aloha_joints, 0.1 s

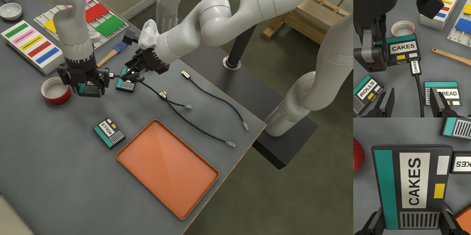R joints -19 46 -71 82 45 73 172, 566 -148 132, 13 12 -98, -70 72 0, 64. L joints 47 15 1 110 -17 13 26, 446 -98 179, 43 -53 -73, -82 -57 -6, 46. Camera 700 289 785, -37 -26 -89, -71 70 9
[0.813, 0.256, 0.014, 1.916, -0.300, 0.229, 0.447, 0.54, -0.326, 0.799, -1.241, 1.427, 0.781, 1.268, 2.999, 0.75]

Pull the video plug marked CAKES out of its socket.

[1.043, 0.273, 0.227, 1.914, -0.240, 0.193, 0.232, 0.54, -0.324, 0.804, -1.248, 1.420, 0.784, 1.278, 2.998, 0.64]
